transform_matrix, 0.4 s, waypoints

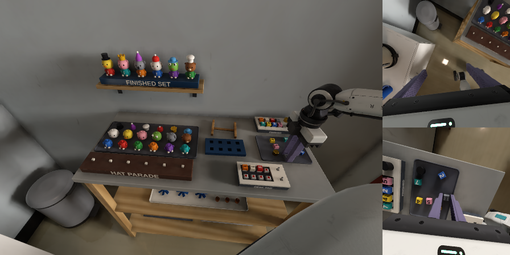R 308 -552 20, 0 0 -100, -88 48 0, 23. L 508 302 311, 0 0 -100, 0 -100 0, 128. Base. Head -29 42. Camera 143 -40 517, 65 -36 -67, -48 -88 0
right matrix: -0.482 -0.876 0.000 0.308 -0.876 0.482 -0.003 -0.552 0.002 -0.002 -1.000 0.020; gripper: 0.023
left matrix: 1.000 0.001 0.001 0.508 0.001 -1.000 0.000 0.302 0.001 0.000 -1.000 0.311; gripper: 0.128
base: 0.000 0.000 0.000
head: -0.500 0.736

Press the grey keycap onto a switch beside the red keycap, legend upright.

right matrix: -0.482 -0.876 0.001 0.309 -0.876 0.482 -0.003 -0.551 0.002 -0.003 -1.000 0.020; gripper: 0.000
left matrix: 1.000 0.001 0.000 0.508 0.001 -1.000 0.000 0.302 0.000 0.000 -1.000 0.311
